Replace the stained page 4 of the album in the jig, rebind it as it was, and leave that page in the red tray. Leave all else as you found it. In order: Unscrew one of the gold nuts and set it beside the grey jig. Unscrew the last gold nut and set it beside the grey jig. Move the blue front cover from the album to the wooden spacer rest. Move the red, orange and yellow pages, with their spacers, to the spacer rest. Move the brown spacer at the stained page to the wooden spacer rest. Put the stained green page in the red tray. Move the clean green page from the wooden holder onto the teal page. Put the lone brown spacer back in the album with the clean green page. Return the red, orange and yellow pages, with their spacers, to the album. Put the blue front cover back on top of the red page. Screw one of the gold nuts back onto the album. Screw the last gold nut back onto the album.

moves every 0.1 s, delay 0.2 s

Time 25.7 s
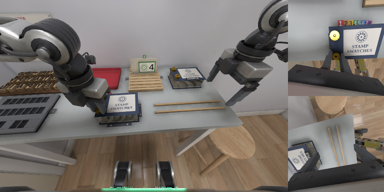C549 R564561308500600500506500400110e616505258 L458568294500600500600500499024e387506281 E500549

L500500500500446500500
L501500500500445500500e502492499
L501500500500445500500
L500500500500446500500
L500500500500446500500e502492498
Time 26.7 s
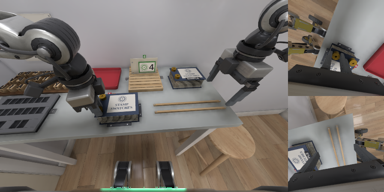C549 R564561308500600500506500400110e616505258 L458568294500600500454500589024e389498278 E500549

L500499500500446500500e503491497
L500499500500445500500
L500500500500445500500
L500500500500446500500e504490497
L500499500500446500500
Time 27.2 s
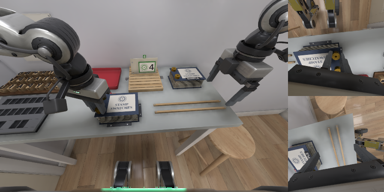C549 R564561308500600500506500400110e616505258 L458568294500600500400500507024e390493277 E500549

L500499500500445500500
L500499500500445500500e506488496
L500499500500446500500
L500499500500446500500
L500499500500449500510
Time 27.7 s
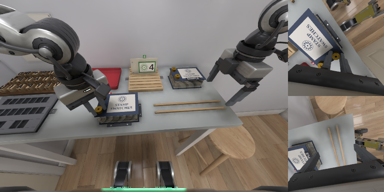C549 R564561308500600500506500400110e616505258 L458568294500600500443500418024e393487275 E500549

L500499500500468500508
L500500500500489500500
hold
L500500500500500500500
hold
